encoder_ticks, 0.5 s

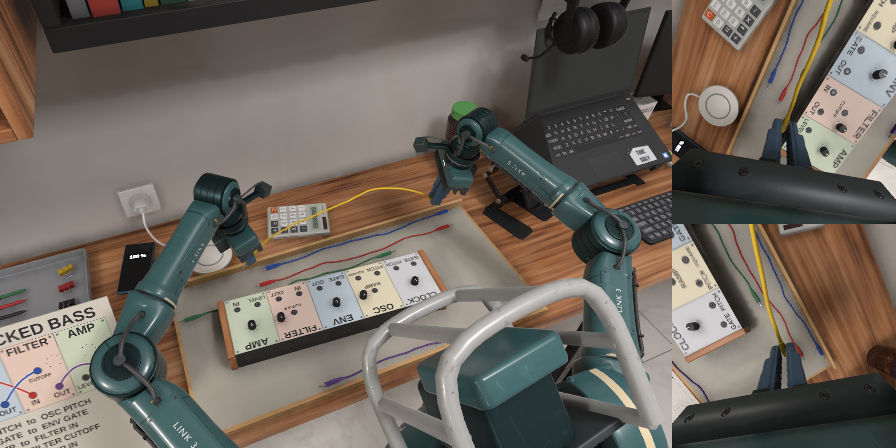R joints 106 37 -89 63 -79 91 -49, 604 -247 169, 18 17 -97, 96 -24 14, 8. L joints 106 34 -90 72 -78 91 -34, 576 183 157, 15 -16 -98, -95 -29 -10, 8. Torso joints 191. Base. Camera -104 229 919, 66 -23 -71, -32 -95 0
3257,2463,1032,2764,1147,3087,1490,8,3254,2434,1028,2869,1155,3079,1658,8,191,0,0,2048

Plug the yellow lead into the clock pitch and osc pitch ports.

3212,2671,1107,2992,1266,2941,1605,0,3218,2561,1086,3089,1211,2877,1821,0,192,0,0,2048
